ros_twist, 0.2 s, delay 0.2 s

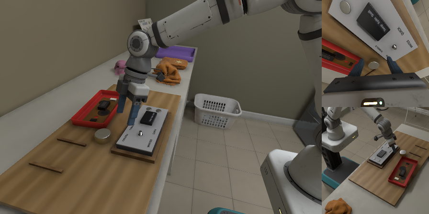R 674 20 945, 18 21 -96, -76 65 0, 68. Camera 478 432 1258, 17 -84 -52, -97 -24 7

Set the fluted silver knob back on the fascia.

twist: {linear: {x: 0.104, y: 0.083, z: -0.013}, angular: {x: -0.50, y: 0.11, z: 1.27}}
gripper: {position: 0.068}
